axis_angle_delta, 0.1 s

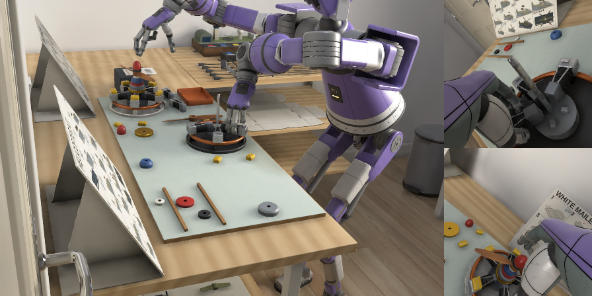R 520 -372 214, 0 1 -100, 98 -18 0, 96, tips 15 -12 123, 24 105 125, 6 106 125, -10 40 66. L 475 -11 63, 3 0 -100, -78 -63 -2, 20, tips 15 -28 124, 24 -63 126, 6 -64 125, -10 -42 56. Base. Camera 1420 1081 675, -58 -70 -43, -79 62 6

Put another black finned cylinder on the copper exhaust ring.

right position: 0.0 0.0 0.0; thumb: 0.1 0.0 0.0; index: 0.0 0.0 0.1; middle: 0.0 0.1 0.0; ring: 0.0 0.0 0.0
left position: 0.0 0.0 -0.1; rotation: 0.37 0.02 -0.93 0.1; gripper: 0.5; thumb: 0.5 -3.3 -1.4; index: -0.3 1.9 -0.7; middle: -0.1 1.5 -0.7; ring: 0.0 0.0 0.0
base: 0.0 0.0 0.0
